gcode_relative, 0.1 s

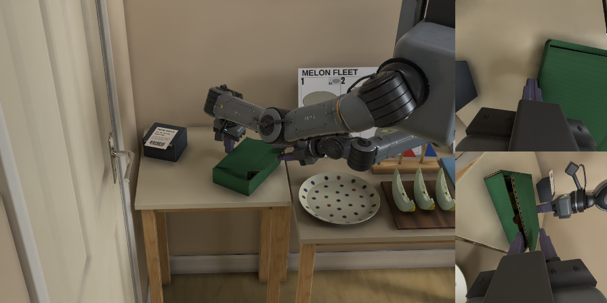R 438 32 115, 89 8 -45, 45 3 89, 34. L 619 56 60, 10 -13 -99, -99 -9 -9, 0. Base. Camera -411 1426 1289, 49 -65 -59, -80 -60 0

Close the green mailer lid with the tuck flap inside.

T1 G91 G1 X-6.3 Y-0.7 Z6.1 A0.1 B-0.4 C0.0 S33.7
